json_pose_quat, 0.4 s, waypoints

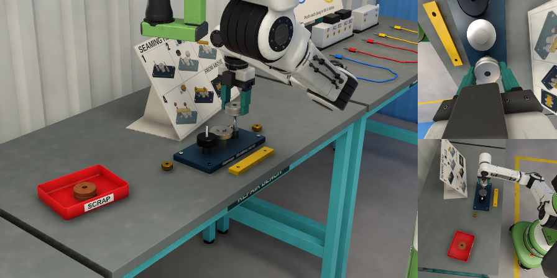R 512 -467 113, 0 0 -100, 95 -32 0, 55. Base. Camera 28 1107 797, 30 -85 -43, -94 -34 1
{"arm": {"position": [0.512, -0.467, 0.113], "rotation": [0.001, 0.812, 0.584, 0.001], "gripper": 0.055}, "base": [0.000, 0.000, 0.000]}

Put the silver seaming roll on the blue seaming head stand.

{"arm": {"position": [0.512, -0.467, 0.104], "gripper": 0.045}}
